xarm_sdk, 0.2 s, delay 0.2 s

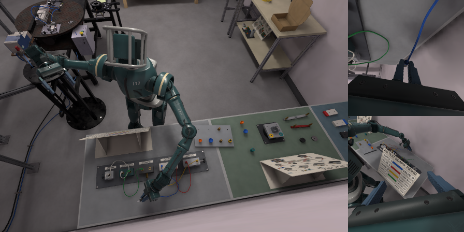R 330 -261 1361, 35 74 -58, 93 -19 32, 110. L 667 325 969, 59 -38 -71, 68 71 18, 12. Base. Camera 665 489 2099, -46 -15 -88, -36 93 3
right.set_servo_cartesian([330.5, -261.5, 1361.3, 150.7, -48.7, 101.3])
right.set_gripper_position(850)
left.set_servo_cartesian([667.3, 324.5, 968.8, 165.5, 42.8, 126.2])
left.set_gripper_position(94)
base.move(0.0, 0.0, 0.0)

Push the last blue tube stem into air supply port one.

right.set_servo_cartesian([330.6, -261.5, 1361.1, 150.8, -48.7, 101.3])
left.set_servo_cartesian([635.6, 314.8, 976.8, 150.6, 33.8, 96.7])
left.set_gripper_position(1)
base.move(0.1, -0.1, 0.0)
